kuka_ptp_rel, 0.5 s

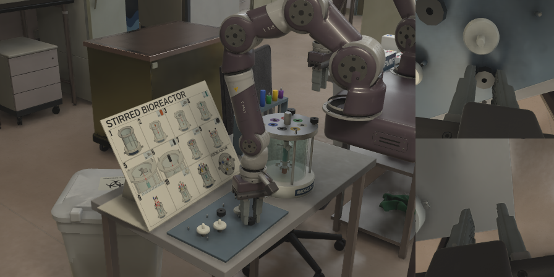R joints 20 31 20 104 0 25 -20, 414 -315 233, 0 0 -100, -1 -100 0, 30. L joints 15 48 52 95 0 -16 -48, 283 249 30, 1 0 -100, -54 -84 -1, 23. Torso joints 838. Base. Camera -407 1241 782, 59 -70 -40, -76 -65 0

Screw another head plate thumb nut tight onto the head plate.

R: PTP_REL {A1 0.04, A2 -0.04, A3 0.02, A4 0.06, A5 0.03, A6 -0.05, A7 -0.07}
L: PTP_REL {A1 -1.38, A2 -14.79, A3 -1.56, A4 12.57, A5 0.42, A6 3.70, A7 4.97}
L: GRIP(0.0)
